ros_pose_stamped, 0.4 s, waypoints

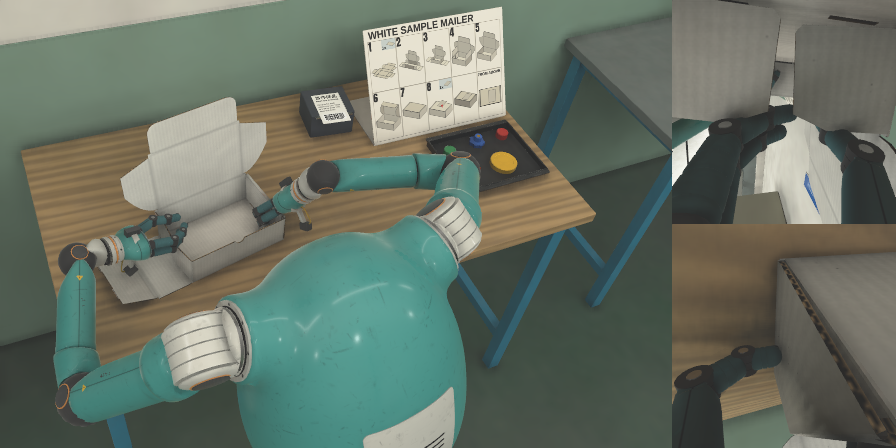R 485 -130 817, 46 31 -83, -17 95 26, 7, tips 0 -11 128, 12 14 130, -12 13 131. L 490 85 884, 8 -97 -21, 99 9 -5, 21, tips 0 38 152, 12 4 140, -12 -4 145. Base. Camera -516 472 2123, 52 -42 -75, -54 -83 10
right_pose: {position: {x: 0.4850, y: -0.1304, z: 0.8168}, orientation: {x: -0.051, y: 0.956, z: 0.148, w: 0.248}}
right_gripper: {position: 0.0069}
right_thumb: {thumb_x: 0.0000, thumb_y: -0.0105, thumb_z: 0.1281}
right_index: {index_x: 0.0115, index_y: 0.0136, index_z: 0.1298}
right_middle: {middle_x: -0.0115, middle_y: 0.0133, middle_z: 0.1312}
left_pose: {position: {x: 0.4896, y: 0.0847, z: 0.8839}, orientation: {x: 0.510, y: 0.586, z: -0.439, w: 0.451}}
left_gripper: {position: 0.0212}
left_thumb: {thumb_x: 0.0000, thumb_y: 0.0380, thumb_z: 0.1522}
left_index: {index_x: 0.0115, index_y: 0.0038, index_z: 0.1402}
left_middle: {middle_x: -0.0115, middle_y: -0.0045, middle_z: 0.1447}
base: {forward: 0.0000, left: 0.0000, turn_left: 0.000}

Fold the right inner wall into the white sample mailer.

right_pose: {position: {x: 0.4862, y: -0.1291, z: 0.8054}, orientation: {x: -0.055, y: 0.953, z: 0.156, w: 0.254}}
right_gripper: {position: 0.0000}
right_thumb: {thumb_x: 0.0000, thumb_y: -0.0011, thumb_z: 0.1227}
right_index: {index_x: 0.0115, index_y: 0.0090, index_z: 0.1269}
right_middle: {middle_x: -0.0115, middle_y: 0.0062, middle_z: 0.1256}
left_pose: {position: {x: 0.4892, y: 0.0856, z: 0.8721}, orientation: {x: 0.502, y: 0.594, z: -0.449, w: 0.440}}
left_gripper: {position: 0.0254}
left_thumb: {thumb_x: 0.0000, thumb_y: 0.0413, thumb_z: 0.1521}
left_index: {index_x: 0.0115, index_y: 0.0024, index_z: 0.1408}
left_middle: {middle_x: -0.0115, middle_y: -0.0041, middle_z: 0.1445}
base: {forward: 0.0001, left: -0.0003, turn_left: 0.000}
